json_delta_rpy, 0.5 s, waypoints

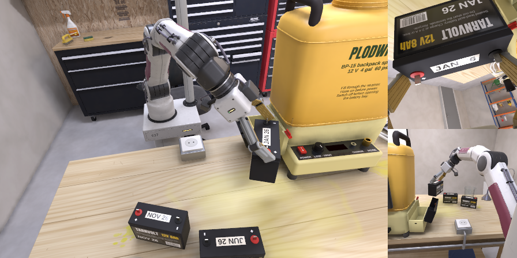R 660 306 264, 20 61 -76, -91 40 8, 138. Camera 1050 74 635, -78 7 -62, 15 99 -7

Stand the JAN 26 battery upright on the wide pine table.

{"arm": {"position": {"x": 14.1, "y": -15.1, "z": -118.4}, "rotation": {"roll": 0.1, "pitch": 0.1, "yaw": -15.0}, "grip": 0.87}}
